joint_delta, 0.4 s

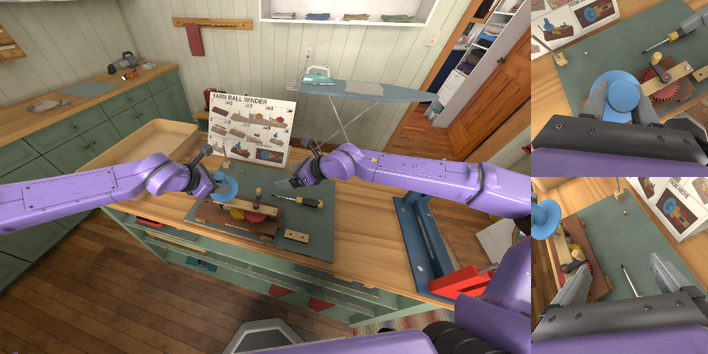R joints 121 60 57 118 87 35 -3, 548 -129 159, 49 56 -67, 75 -66 0, 94. L joints 123 54 61 122 75 44 -2, 523 86 174, 48 -49 -72, -83 -52 -20, 39. Torso joints 736. Base. Head -6 46. Camera 131 -9 594, 69 -7 -72, -11 -99 0

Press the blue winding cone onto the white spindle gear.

R500500500500499500501500 L497503497504490495507490 B500500500
